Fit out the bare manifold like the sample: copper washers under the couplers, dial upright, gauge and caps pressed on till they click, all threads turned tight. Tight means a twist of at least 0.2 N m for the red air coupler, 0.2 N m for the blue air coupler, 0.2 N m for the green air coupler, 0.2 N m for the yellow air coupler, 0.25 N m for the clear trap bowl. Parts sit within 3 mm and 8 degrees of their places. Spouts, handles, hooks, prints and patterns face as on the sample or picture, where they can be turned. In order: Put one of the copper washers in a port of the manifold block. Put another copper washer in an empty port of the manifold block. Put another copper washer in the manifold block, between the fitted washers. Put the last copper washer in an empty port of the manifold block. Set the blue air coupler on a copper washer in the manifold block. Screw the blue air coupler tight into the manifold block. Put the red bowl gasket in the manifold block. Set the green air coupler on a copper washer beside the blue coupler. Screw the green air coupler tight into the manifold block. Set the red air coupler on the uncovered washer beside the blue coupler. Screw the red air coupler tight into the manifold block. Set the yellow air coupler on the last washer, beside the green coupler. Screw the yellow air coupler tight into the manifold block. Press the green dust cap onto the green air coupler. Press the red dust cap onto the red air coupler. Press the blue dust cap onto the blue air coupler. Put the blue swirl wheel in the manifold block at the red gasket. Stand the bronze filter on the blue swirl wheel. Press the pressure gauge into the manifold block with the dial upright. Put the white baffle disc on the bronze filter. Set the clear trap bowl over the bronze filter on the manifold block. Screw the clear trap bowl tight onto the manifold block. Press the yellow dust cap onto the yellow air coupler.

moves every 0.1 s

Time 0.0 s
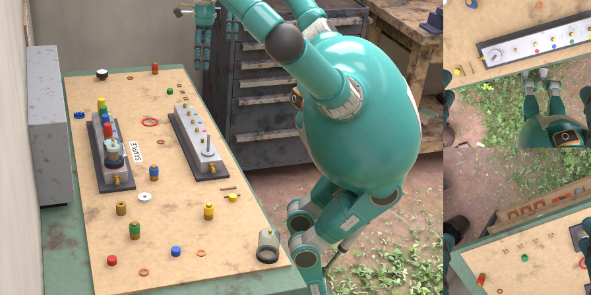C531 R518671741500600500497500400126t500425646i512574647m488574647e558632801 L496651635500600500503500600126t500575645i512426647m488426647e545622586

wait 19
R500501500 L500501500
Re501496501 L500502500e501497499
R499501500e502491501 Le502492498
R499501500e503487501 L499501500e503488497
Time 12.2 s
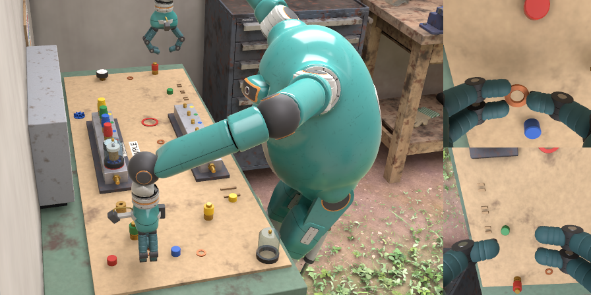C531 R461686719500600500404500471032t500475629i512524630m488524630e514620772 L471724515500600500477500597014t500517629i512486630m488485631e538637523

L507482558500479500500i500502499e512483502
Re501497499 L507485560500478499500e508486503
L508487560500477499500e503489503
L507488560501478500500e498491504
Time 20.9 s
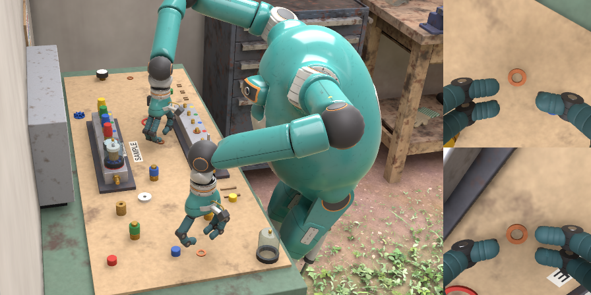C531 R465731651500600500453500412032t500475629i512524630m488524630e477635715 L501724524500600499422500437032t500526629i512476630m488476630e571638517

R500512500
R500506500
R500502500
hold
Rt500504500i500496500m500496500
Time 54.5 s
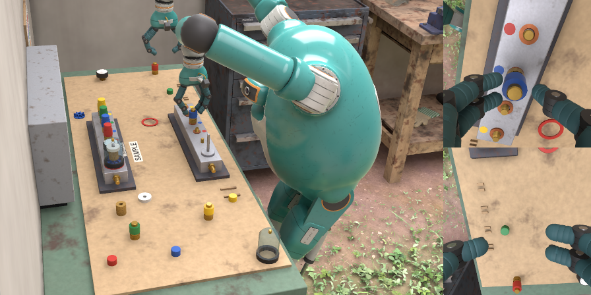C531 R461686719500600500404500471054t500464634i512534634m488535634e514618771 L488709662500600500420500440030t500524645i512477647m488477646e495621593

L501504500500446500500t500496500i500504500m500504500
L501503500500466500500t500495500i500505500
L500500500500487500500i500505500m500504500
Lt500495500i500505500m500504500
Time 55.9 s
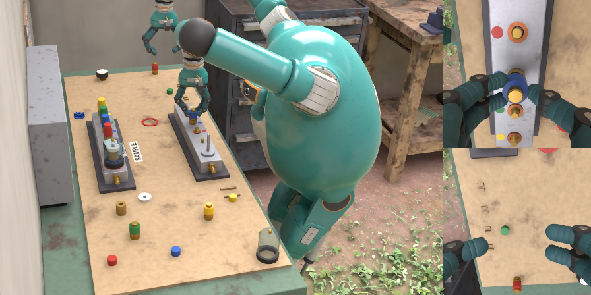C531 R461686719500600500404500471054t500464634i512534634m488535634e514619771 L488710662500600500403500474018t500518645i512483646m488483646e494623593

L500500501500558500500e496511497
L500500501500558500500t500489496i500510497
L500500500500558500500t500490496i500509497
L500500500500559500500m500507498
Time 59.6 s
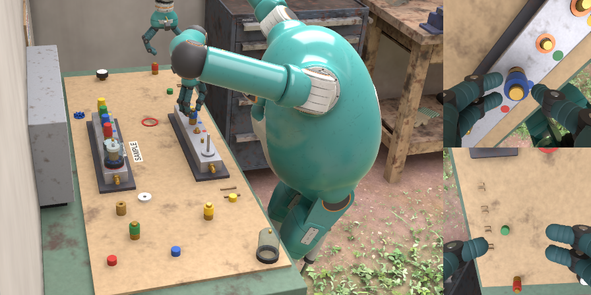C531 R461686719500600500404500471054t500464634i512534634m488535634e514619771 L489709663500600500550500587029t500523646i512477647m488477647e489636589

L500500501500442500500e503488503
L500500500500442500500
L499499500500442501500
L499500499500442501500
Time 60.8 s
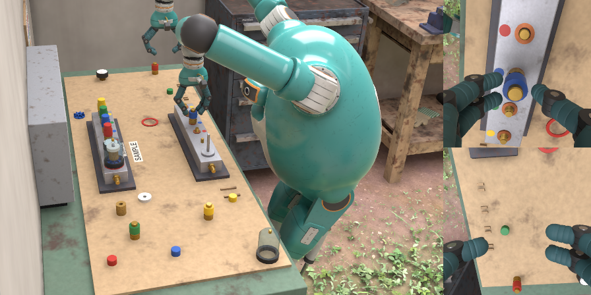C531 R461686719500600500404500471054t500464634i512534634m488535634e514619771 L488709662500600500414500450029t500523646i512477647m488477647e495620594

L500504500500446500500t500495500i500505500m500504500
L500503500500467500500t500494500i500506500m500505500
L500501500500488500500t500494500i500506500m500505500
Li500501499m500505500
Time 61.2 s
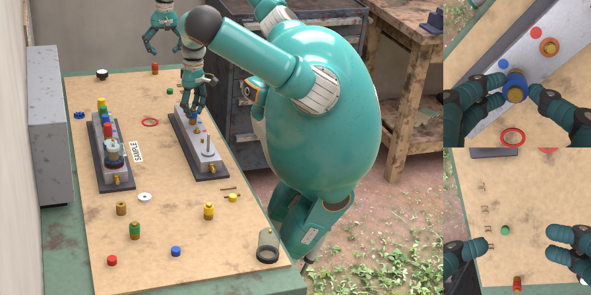C531 R461686719500600500404500471054t500464634i512534634m488535634e514619771 L488710662500600500450500413021t500519646i512481647m488481647e497616596

Lt500499499m500505500
Lt500495498i500504498m500502499
Lt500489496i500509498m500505498
Lt500486495i500511497m500507497
L500500500500504500500
L500500500500524500500m500508497
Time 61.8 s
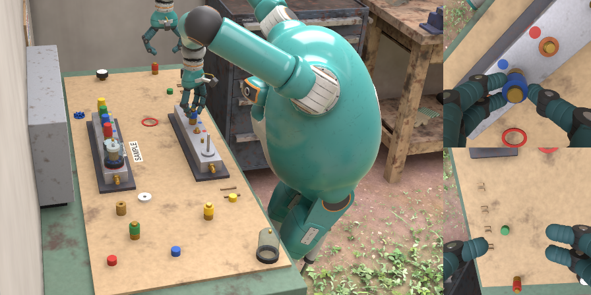C531 R461686719500600500404500471054t500464634i512534634m488535634e514619771 L488710662500600500445500417018t500518646i512482647m488483646e497617596

L500500500500546500500
L500500501500556500500i500511497
L500500501500558500500t500486495m500509497
L500500501500559500500e495512495
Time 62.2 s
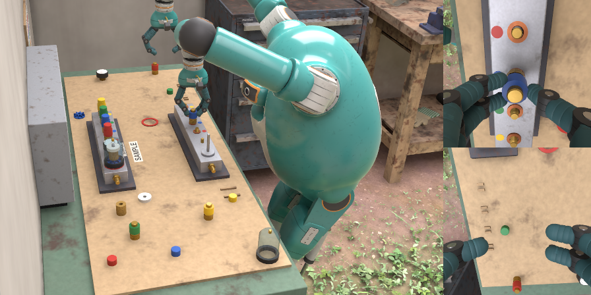C531 R461686719500600500404500471054t500464634i512534634m488535634e514619771 L488710663500600500401500485018t500518646i512482647m488483646e494623593

L500500500500559500500t500486494i500512496
L500500500500558500500
L500500500500558500500t500485494i500513496m500510497
L501500500500558500500t500484493m500511496
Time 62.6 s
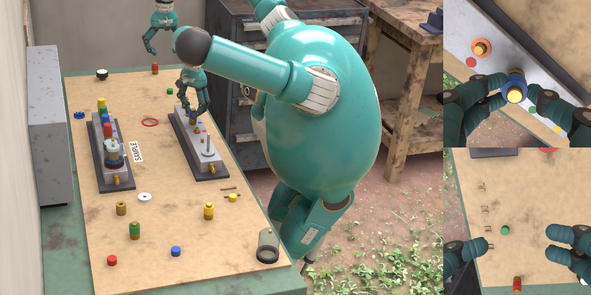C531 R461686719500600500404500471054t500464634i512534634m488535634e514619771 L488710663500600500424500566018t500517646i512482647m488483646e492629592

L501500500500559500500e497509497
L500500499500559500500
L500500499500558500500
L500500499500558500500
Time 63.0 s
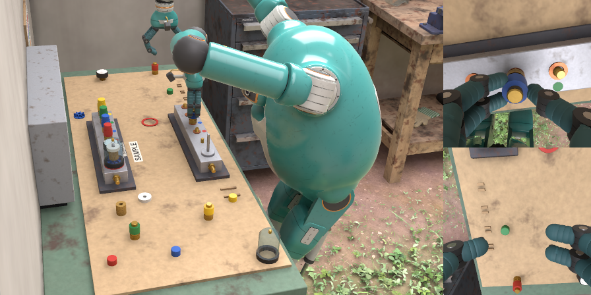C531 R461686719500600500404500471054t500464634i512534634m488535634e514619771 L489710663500600500502500600017t500517646i512482647m488483646e490633590

L500500499500559500500e498508497
L500500499500558500500
L499500499500558500500
L499500499500559500500
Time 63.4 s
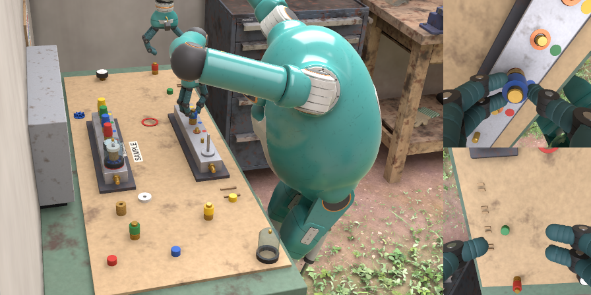C531 R461686719500600500404500471054t500464634i512534634m488535634e514619771 L489710663500600500578500563017t500518646i512483647m488483646e489638589

L499500499500559500500e499506498
L499500499500558500500
L499500499500558500500
L499500499500558499500
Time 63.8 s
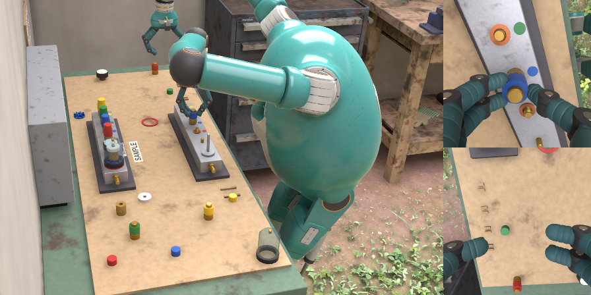C531 R461686719500600500404500471054t500464634i512534634m488535634e514619771 L489710662500600500598500481017t500518646i512483647m488483646e488641588

L498500499500559499500
L498500500500558500500e500504499
L499500500500554500500
L499500500500534500500
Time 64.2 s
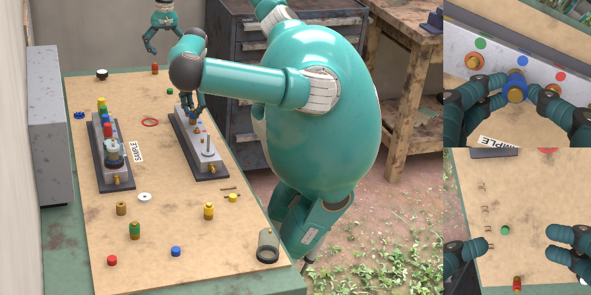C531 R461686719499600500404499471054t500464634i512534634m488535634e515618771 L489710662500600500560500420017t500518646i512483647m488483646e488644587

L499500500500513500500
hold
hold
Lt500488495i500510496m500508497
L500498500500496500500t500496499i500503499m500503499
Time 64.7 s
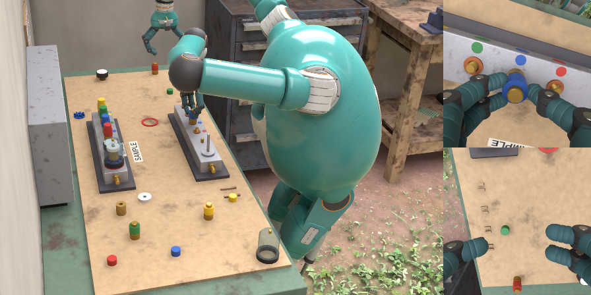C531 R461686719500600500404500471054t500464634i512534634m488535634e514618771 L489711662500600500550500413018t500518646i512483647m488483646e488644587

L500497501500475500500t500501500i500499500m500499500
L500495501500454500500t500502500i500498500m500498500
L500496501500444500500t500503500i500497500m500497500
L501499501500442500500t500503499i500496500m500495500e501489502
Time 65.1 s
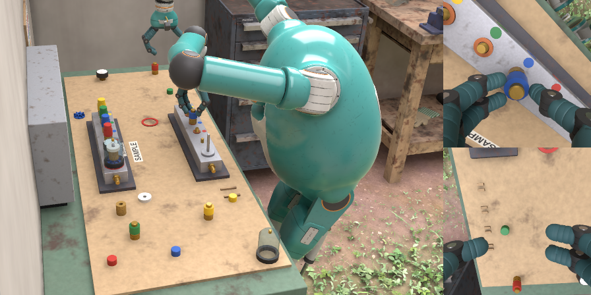C531 R461686719500600500404500471054t500464634i512534634m488535634e515618771 L489709662500600500589500454023t500521646i512480647m488481646e488642588

L501500501500441500500t500504499i500496500m500496500
L500500500500441500500t500502499
L500499500500442500500t500501500
L500501500500442500500
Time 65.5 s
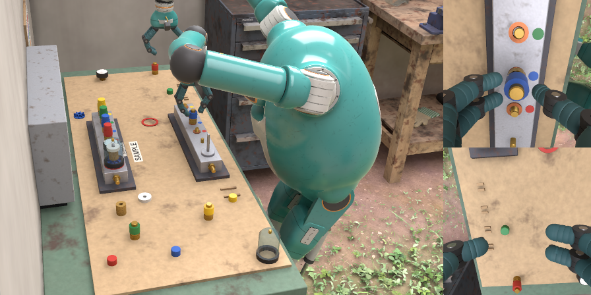C531 R461686719500600500404500471054t500464634i512534634m488535634e514619771 L489709662500600500592500539030t500524645i512477647m488478646e489638588

L499500501500442500500e503489504
L499500501500442500500
L500500501500441500500
L500501500500442500500
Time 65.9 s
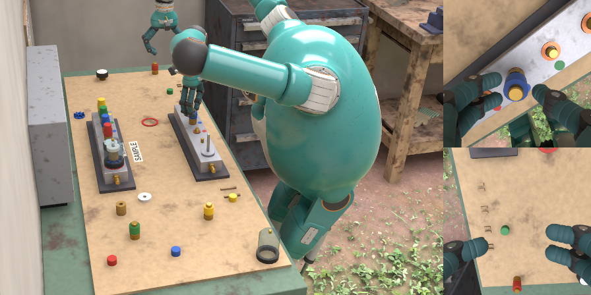C531 R461686719500600500404500471054t500464634i512534634m488535634e514618771 L489709663500600500530500595030t500524645i512477647m488478646e490634590

L499500500500442501500
L499500500500441500500e504486504
L500500500500442500500
L499499499500442500500
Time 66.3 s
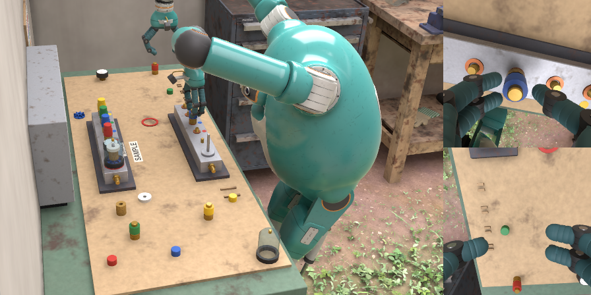C531 R461686719500600500404500471054t500464634i512534634m488535634e514618771 L488709663500600500446500584030t500524645i512477647m488477646e492629591

L500500499500441500500
L499500499500441500500
L500500500500442500500
L500500500500442500500e506484507
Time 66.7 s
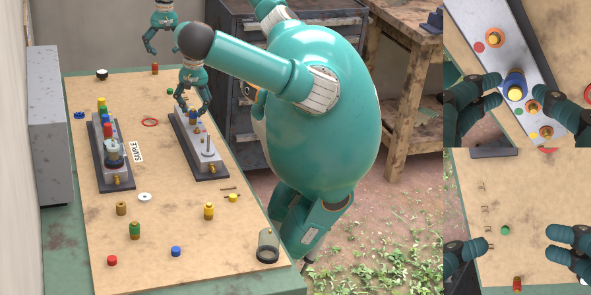C531 R461686719500600500404500471054t500464634i512534634m488535634e514618771 L488709663500600500401500513030t500524645i512477647m488477646e493625592

L500500499500442500500
L500500499500441500500
L500501499500441500500
L501505499500446500500t500496500i500505499m500504500
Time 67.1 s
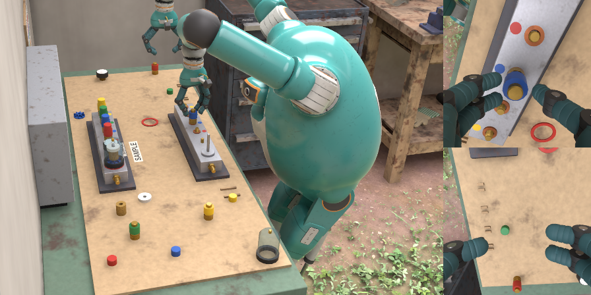C531 R461686719500600500404500471054t500464634i512534634m488535634e514619771 L488709662500600500427500432030t500524645i512476647m488477646e496618595

L501504500500466500500t500495500i500506499
L500501500500488500500t500495500i500506500m500504500
Lt500495500i500505500m500505500
Lt500499500i500499500
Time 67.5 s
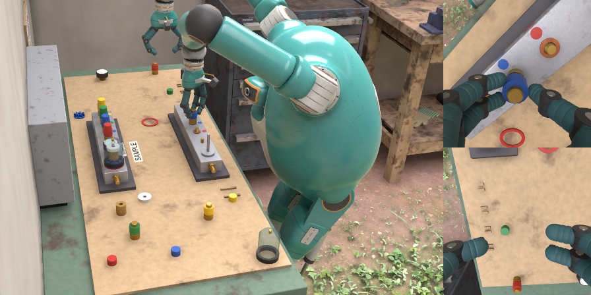C531 R461686719500600500404500471054t500464634i512534634m488535634e514619771 L488710662500600500450500413021t500519646i512481647m488482647e497616597

L500500500t500493497i500506498m500505498
Lt500476489i500519492m500517493
Lt500469483i500526489m500523489
L500500500500504500500
L500499501500524500500m500522490
L500499501500545500500
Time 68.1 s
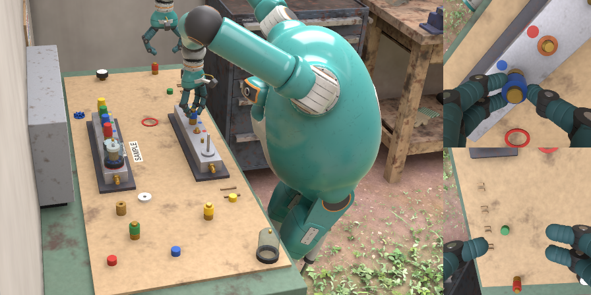C531 R461686719500600500404500471054t500464634i512534634m488535634e514619771 L488711662500600500438500422016t500517645i512483646m488484646e496617596

L500499501500556500500t500470483i500526488m500524489
L500499501500558500500e495511494
L500499501500558500500t500471484i500525489m500522490
L501499500500557500500
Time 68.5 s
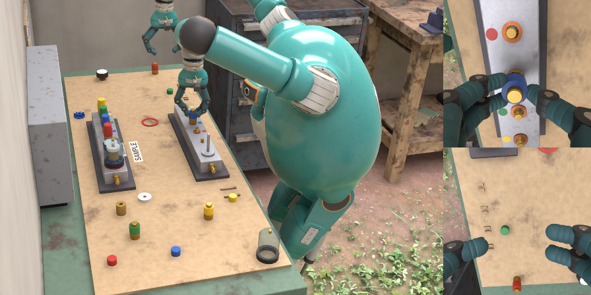C531 R461686719500600500404500471054t500464634i512534634m488535634e514619771 L488711663500600500400500494016t500517645i512483646m488484646e494623594

L501499500500558500500
L501499500500558500500t500468481i500528487m500525488
L501499500500558500500t500464478i500531485m500528486
L501499500500558500500t500461474i500533482m500531484e497509497
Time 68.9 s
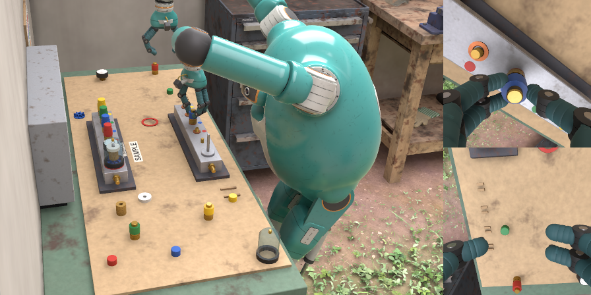C531 R461686719500600500404500471054t500464634i512534634m488535634e514619771 L488711663500600500431500572016t500517645i512483646m488484646e491630591

L500499499500558500500
L500499499500559500500
L500499499500558500500i500533483
L500499499500558500500e499507497
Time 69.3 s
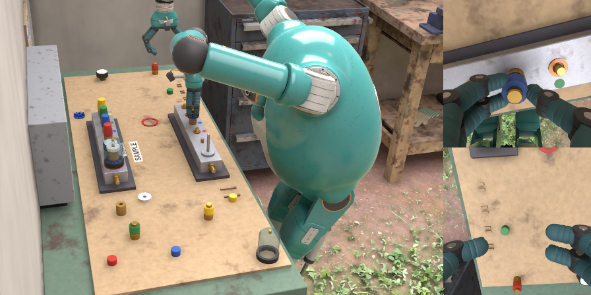C531 R461686719500600500404500471054t500464634i512534634m488535634e514619771 L489711663500600500510500599016t500516645i512483646m488484646e490634590

L500499499500557500500
L499499499500557500500
L499499499500558500500
L499499499500558500500
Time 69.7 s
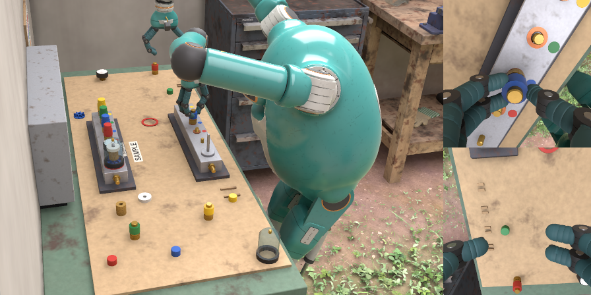C531 R461686719500600500404500471054t500464634i512534634m488535634e514618771 L489711663500600500582500557016t500517645i512483646m488484646e489638589

L499499499500557500500e499505497
L499499499500558500500
L498499499500558500500
L498499499500554500500
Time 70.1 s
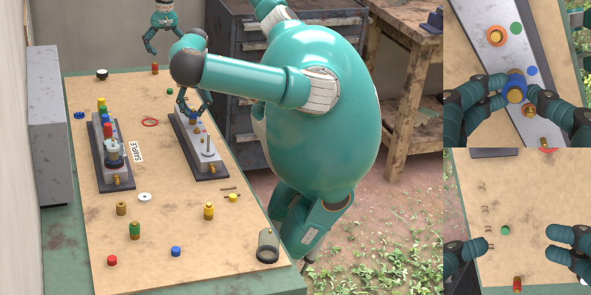C531 R461686719500600500404500471054t500464634i512534634m488535634e514618771 L489711662500600500597500475016t500517645i512483646m488485646e488642588

L498499500500535500500
hold
hold
hold
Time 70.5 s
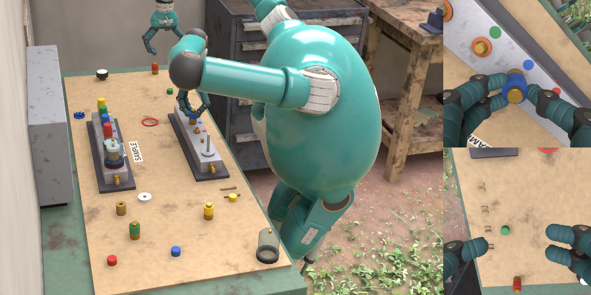C531 R461686719500600500404500471054t500464634i512534634m488535634e514618771 L489711662500600500585500448015t500517645i512483646m488485645e488643588

L499499500500509500500
L499499500500517500500
L499499500500513500500
hold
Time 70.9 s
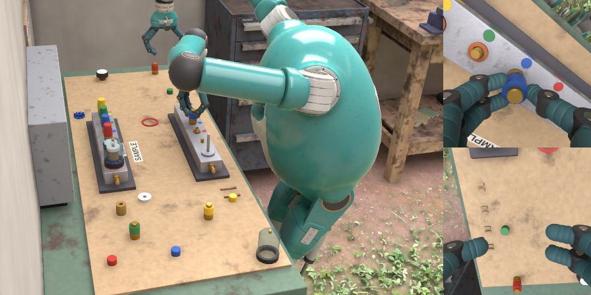C531 R461686719500600500404500471054t500464634i512534634m488535634e514618771 L489711662500600500577500436015t500516645i512483646m488485645e488644587

L499499501500502500500
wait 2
Lt500469482i500526488m500523489
Lt500489495i500509497m500508497
Lt500501500i500499500m500499500
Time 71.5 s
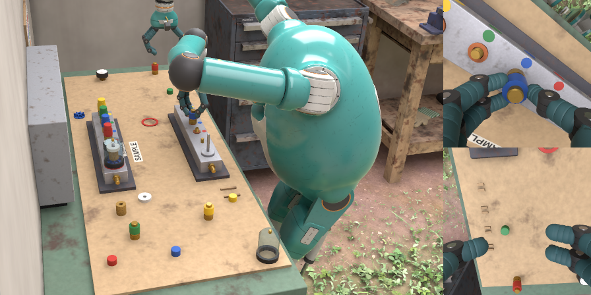C531 R461686719500600500404500471054t500464634i512534634m488535634e514618771 L489711662500600500576500435017t500518645i512483646m488485646e488644587

Lt500502500i500498500m500498500
Lt500502500i500497500m500497500
Lt500502500i500497500m500497500
Lm500497500
Lt500501499
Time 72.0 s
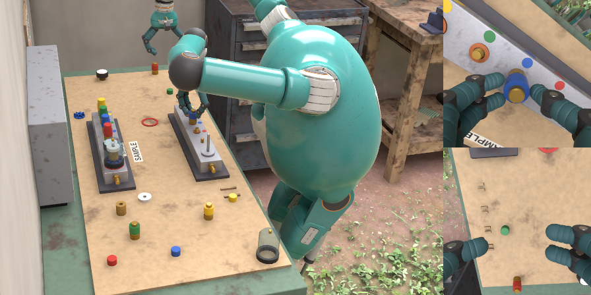C531 R461686719500600500404500471054t500464634i512534634m488535634e514618771 L489711662500600500575500434025t500522645i512479646m488480646e488644588

R500501498
R498508491500496500500 Lt500501500i500499500m500499500
R496517481500491500500 L500498500t500503501i500497500m500496501
R494528469500485500500 L500489499t500503501i500497500
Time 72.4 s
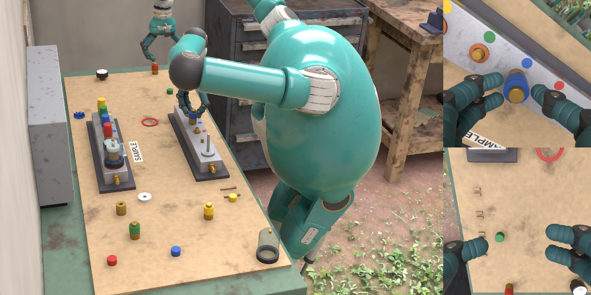C531 R460692713500600500407500463054t500464634i512534634m488535634e511618769 L489710662500600500575500434029t500524645i512477646m488478646e488644588

R493537460500480500500 L499477497t500503500e504483497
R492542455500477500500 L498467486500498500500t500502500m500498500
R492543454500477500500 L495463471500494500500i500499500
R492544456500478501500e467515460 L492474455500491500500
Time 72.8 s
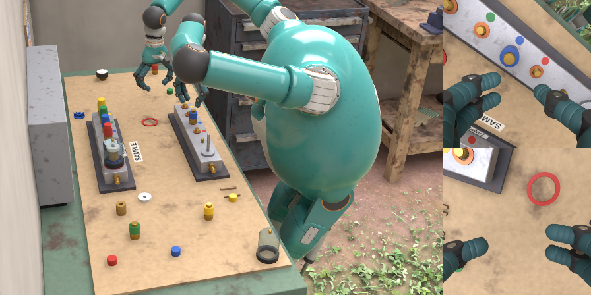C531 R456710694501600500425501434054t500464634i512534634m488535634e495622754 L487696654500600501579501439033t500526645i512475647m488475647e491636581

R492542459500479501500e471518461 L490487445500488500500
R494535469500484500500e479516470 L490499441500486499500
R497525481499491500500 L490504440500486500500
R499515492499496500500 L490508441499487500500
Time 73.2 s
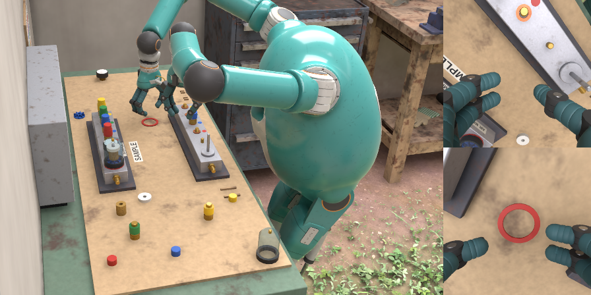C531 R453724683501600500439501420054t500464634i512534634m488535634e485629741 L481696628500600501590501456033t500526645i512475647m488475647e499636558

L489508442499487500500e530504458
L490509442499486500500e532503462
L490510441500486500500e533505465
L489511441500487500500e533506469
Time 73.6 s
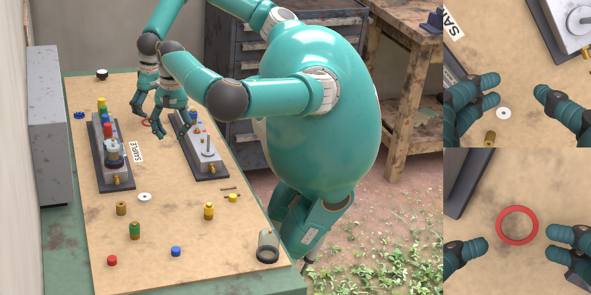C531 R453724682500600500440500420054t500464634i512534634m488535634e484629741 L475700603500600501597500475033t500526645i512475647m488475647e512638540

L489510441500486500500
L489509442499486500500
L490510441499486499500
L489510441500487500500
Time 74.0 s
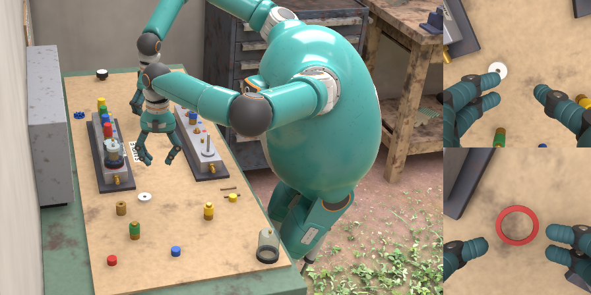C531 R453724682500600500440500420054t500464634i512534634m488535634e484629741 L469704577501600500600500496033t500526645i512475647m488475647e525641529

L489510442500487500500
L489510441500486500500e518501491
L489510442499486501500
L489511444499487501500
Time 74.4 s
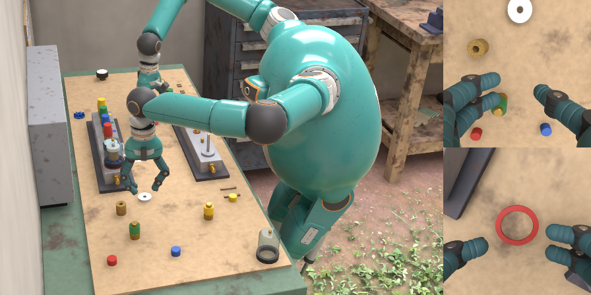C531 R453724682500600500440500420054t500464634i512534634m488535634e484629741 L463709552500600500599500516033t500526645i512475647m488475647e532642525

L490514447500488500500
L493514459500491500500
L495513475499495500500
L497508489
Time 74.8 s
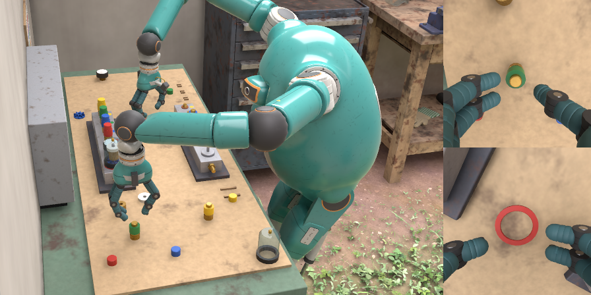C531 R453724682500600500440500420054t500464634i512534634m488535634e484629741 L460715536500600500596499528034t500526645i512475647m488475647e533645524

L499503497
hold
hold
hold
R500507500
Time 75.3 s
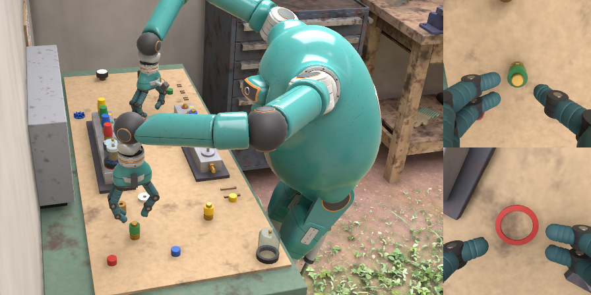C531 R453724682500600500440500420054t500464634i512534634m488535634e484629741 L460715536500600500596500527034t500526645i512475647m488475647e533646524

R500514500
R500518500
R500519500
R500517501
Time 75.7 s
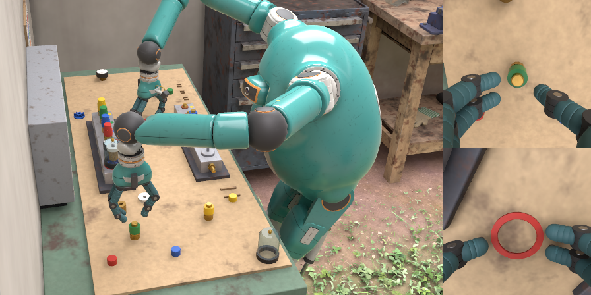C531 R453732682500600500440500420054t500464634i512534634m488535634e482633739 L460715536500600500596500527034t500526645i512475647m488475647e533646524

R499511500
R500505500
L500500500
R500503500i500501501m500501501
Rt500506497i500495497m500495497
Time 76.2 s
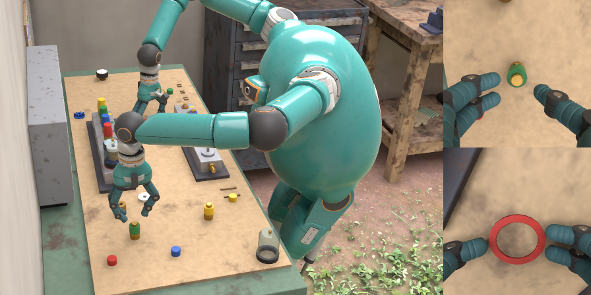C531 R453734682500600500440500420054t500463633i512534634m488534634e482635739 L460715536500600500596500527034t500526645i512475647m488475647e533646524

hold
Rt500505497
Rt500501500i500497499m500501500
Rt500499502i500501500m500501500
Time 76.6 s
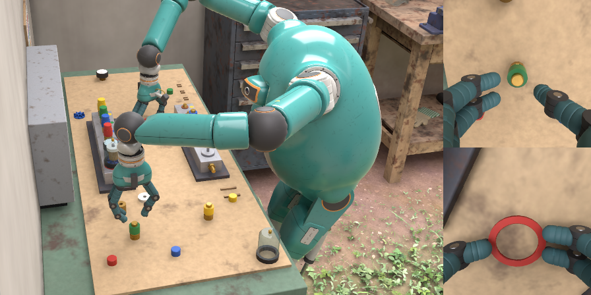C531 R453734682500600500440500420046t500468630i512531632m488531632e482635739 L460715536500600500596500527034t500526645i512475647m488475647e533646524

hold
Rt500500501i500500499m500499499
Ri500499499
Rt500501500
Rt500501499
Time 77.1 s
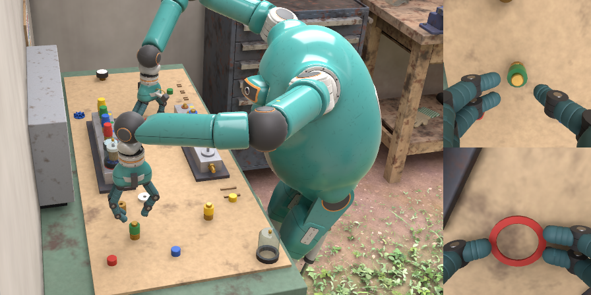C531 R453734682500600500440500420047t500467631i512531631m488531631e482635739 L460715536500600500596500527034t500526645i512475647m488475647e533646524

Rt500502498i500498499m500498499
R500498500
R500493500t500501499
R500484499
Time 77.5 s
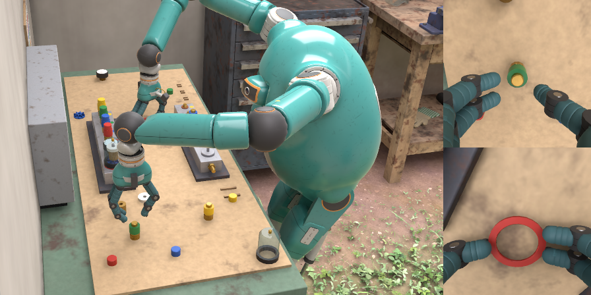C531 R453733682500600500440500420046t500467630i512531630m488531631e482634739 L460715536500600500596500527034t500526645i512475647m488475647e533646524

R502475498500501500500e506483501
R509468490500504500500e506480496
R520464476501508500500e506476489
R530466465500511500500e504477478
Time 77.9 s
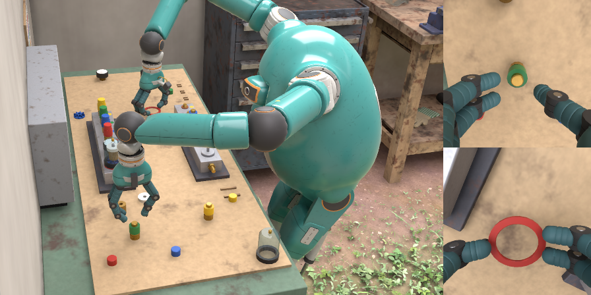C531 R457720677500600500435500424046t500467630i512530630m488531631e484626738 L460715536500600500596500527034t500526645i512475647m488475647e533646524

R536472458500512500500e503478471
R538477455500512500500e503479465
R538479454500512500500e505479463
R538478455500513500500
